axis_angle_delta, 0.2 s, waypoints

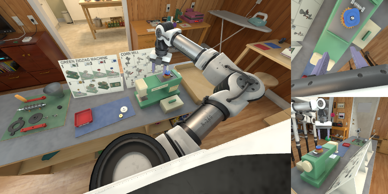R 691 -241 277, 0 1 -100, -62 -78 -1, 56. Base. Camera 241 -21 672, 57 -17 -80, -29 -96 0

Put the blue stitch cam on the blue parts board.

position: 1.6 -4.8 0.0; rotation: -0.95 -0.27 -0.12 0.4
base: 0.0 0.0 0.0
